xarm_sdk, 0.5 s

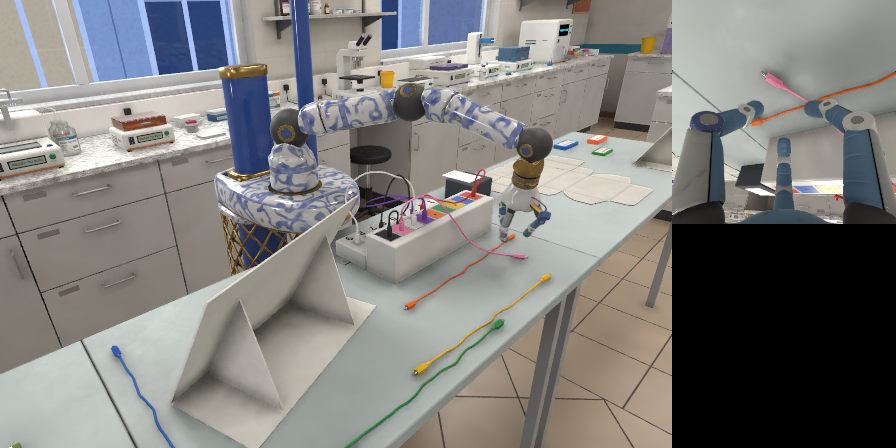R 589 303 81, -18 18 -97, -83 -56 5, 54, tips 0 -35 147, 30 18 146, -30 18 147. Base. Camera 1073 -686 593, -70 58 -42, 65 76 -4
arm.set_servo_cartesian([589.1, 303.0, 80.5, 177.3, 14.5, -56.7])
arm.set_gripper_position(325)
arm.move_thumb(0.0, -34.9, 147.0)
arm.move_index(30.5, 17.5, 146.3)
arm.move_middle(-30.5, 17.8, 146.8)
base.move(0.0, 0.0, 0.0)

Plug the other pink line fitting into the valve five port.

arm.set_servo_cartesian([590.6, 304.0, 40.6, 176.1, 14.5, -60.9])
arm.set_gripper_position(323)
arm.move_thumb(0.0, -34.3, 147.2)
arm.move_index(30.3, 17.5, 146.3)
arm.move_middle(-30.8, 17.9, 146.8)
base.move(0.0, 0.1, 0.0)
